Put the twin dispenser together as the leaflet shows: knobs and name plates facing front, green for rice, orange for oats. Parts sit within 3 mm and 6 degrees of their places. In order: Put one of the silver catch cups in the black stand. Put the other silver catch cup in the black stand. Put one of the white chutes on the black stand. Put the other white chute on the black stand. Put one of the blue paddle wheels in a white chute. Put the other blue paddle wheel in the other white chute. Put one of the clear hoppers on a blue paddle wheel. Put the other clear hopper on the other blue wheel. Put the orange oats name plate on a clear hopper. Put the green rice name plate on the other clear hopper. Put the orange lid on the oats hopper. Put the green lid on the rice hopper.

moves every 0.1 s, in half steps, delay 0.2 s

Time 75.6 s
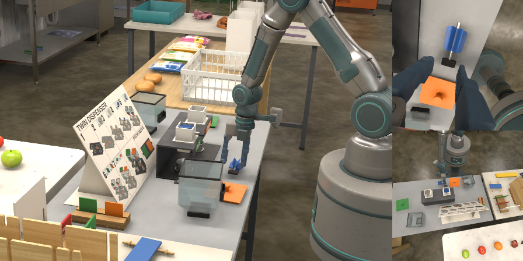C523 R547709684499600497597500476050e577557660

hold
R498510499503500497500
R498522499505500497500
R498536499
R500538498
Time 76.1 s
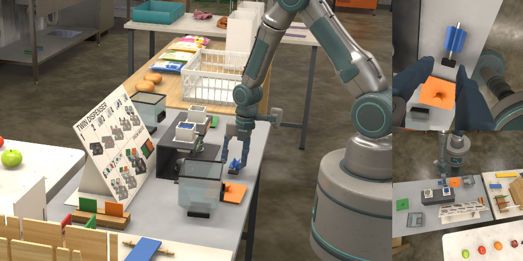C523 R547711684501600499597499476050e575559660

R498538498
R494532499
R494520499
hold
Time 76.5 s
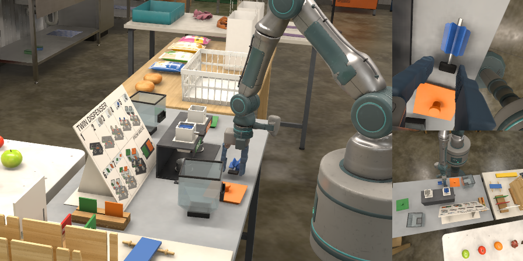C523 R546719684501600500597499476050e570565663

hold
R502496500502500502460
R502498500502500500460
R501498498500500500460
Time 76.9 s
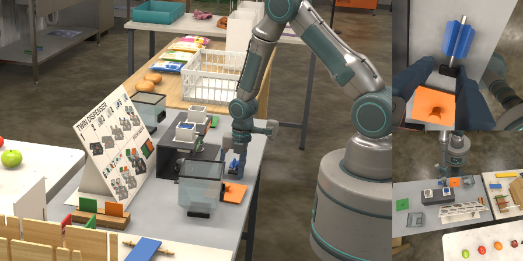C523 R546720684501600500597500476050e570566663

R500498498500500500465
hold
hold
R501478498
